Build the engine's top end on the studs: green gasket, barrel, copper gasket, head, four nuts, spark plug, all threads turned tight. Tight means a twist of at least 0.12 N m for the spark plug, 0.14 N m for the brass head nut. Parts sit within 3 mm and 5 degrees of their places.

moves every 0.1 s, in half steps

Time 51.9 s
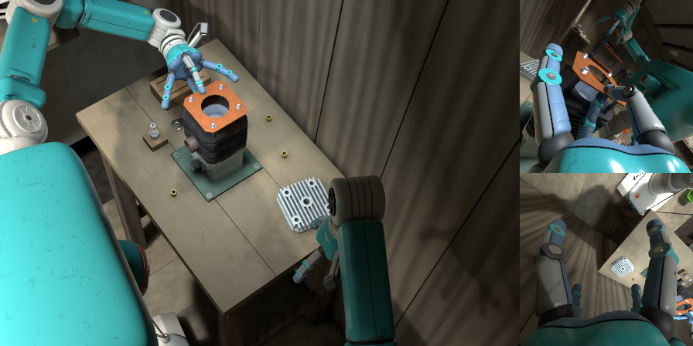C560 R541765367500600500455500590126t500427623i572500623m500572623r428500623e541739301 L480789472545491411494400508000t500504622i576500621m500496622r417500619e397757498

hold
L497496499
hold
L497500499508498504500
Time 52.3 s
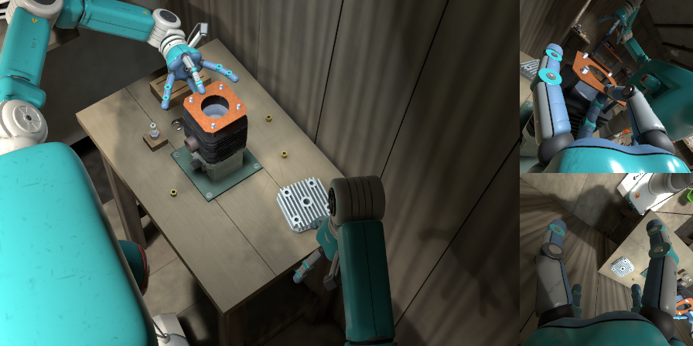C560 R541765367500600500455500590126t500427623i572500623m500572623r428500623e541739301 L479789472545491411494400507000t500504622i576500621m500496622r417500619e397757498

L497506499516498512500t500475479i499500500m500534466
L497506499516500510500t500488492m500518487
L497502499508500504500t500501500i501500500m500500501
L497498499t500502500i501500500m500499500
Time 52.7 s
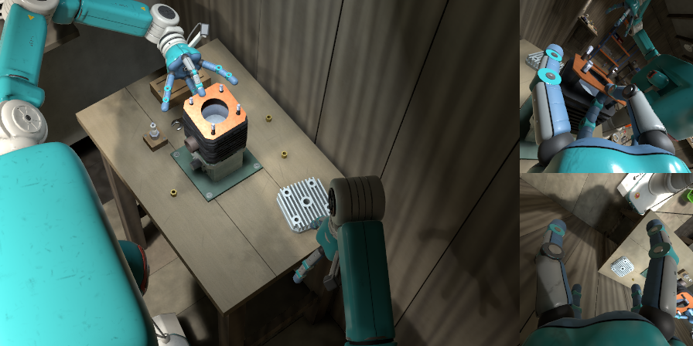C560 R541765367500600500455500590126t500427623i572500623m500572623r428500623e541739301 L479791472546501411500400498000t500506623i576500621m500494623r417500619e395754499

Lt500502500m500497500
Lt500503499m500496499
Lt500505500i509500495m500494500r494500496
Li512500493r490500493
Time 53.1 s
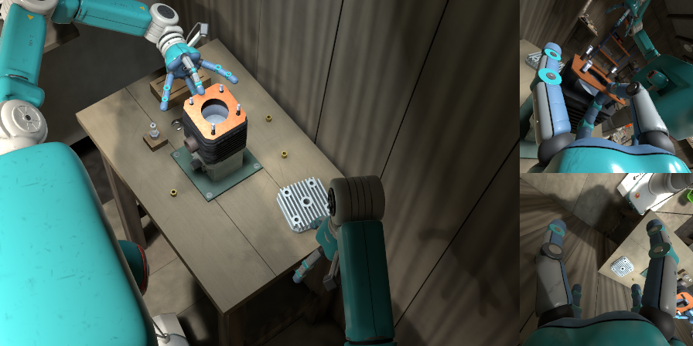C560 R541765367500600500455500590126t500427623i572500623m500572623r428500623e541739301 L479791472546501411500400498005t500510622i580500620m500492622r415500617e395754499

Lt500503501i511500493
L499496498511500509500t500505501i511500492m500493502r493500494
L498494501525500519500i508500494
L496490501534502527500i507500494r497500497
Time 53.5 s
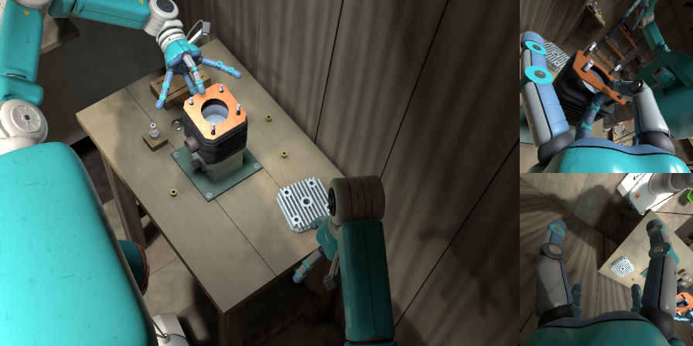C560 R541765367500600500455500590126t500427623i572500623m500572623r428500623e541739301 L479791472545516412509401486015t500515623i592500611m500487623r409500613e394750499

L494490502539502530500i504500497
L493490504541500531500
L494490506541500531500
L495494504538500528500i501500499e503460495
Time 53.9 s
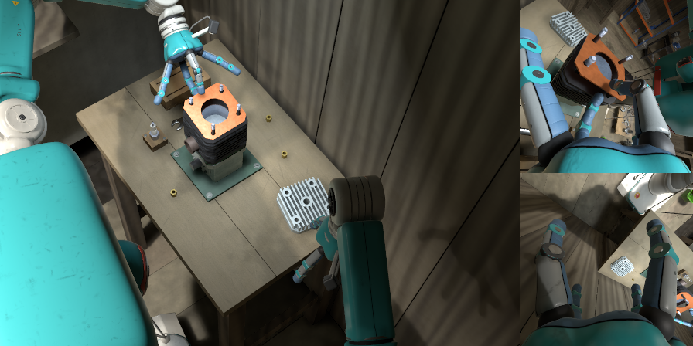C560 R541765367500600500455500590126t500427623i572500623m500572623r428500623e541739301 L478790474536551422530415458017t500515623i596500609m500485623r409500613e392740498

L497500503534498523500
L497510503524498515500
L496520501
L497526499
